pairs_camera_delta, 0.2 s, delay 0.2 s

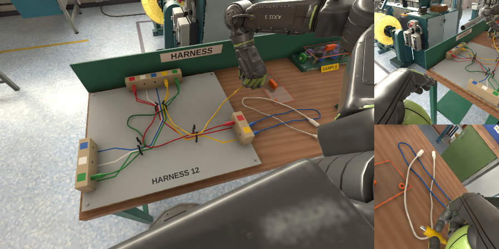R 212 -135 597, -3 56 83, 58 69 -44, 1, tips 18 34 108, 19 56 108, 6 44 65, -10 41 58, -22 41 52. L -564 45 244, 60 53 60, -29 84 -46, 96, tips 15 12 123, 21 -106 124, 4 -106 125, -13 -107 122, -28 -104 102. Base. Head -23 57. Camera 486, 0 -55 -84

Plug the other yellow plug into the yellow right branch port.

R: position x=+0 y=+3 z=-9 rotation rx=+0.2 ry=+0.2 rz=+0.2 grip=-1 thumb thumb_x=+3 thumb_y=+25 thumb_z=-19 index index_x=+5 index_y=-22 index_z=-17 middle middle_x=+0 middle_y=+1 middle_z=-2 ring ring_x=-1 ring_y=+1 ring_z=-1 little little_x=+0 little_y=+0 little_z=+0 | L: position x=+0 y=+0 z=+0 | base forward=+0 left=+0 turn_left=+0.0 | head pan=+0.1 tilt=+0.0
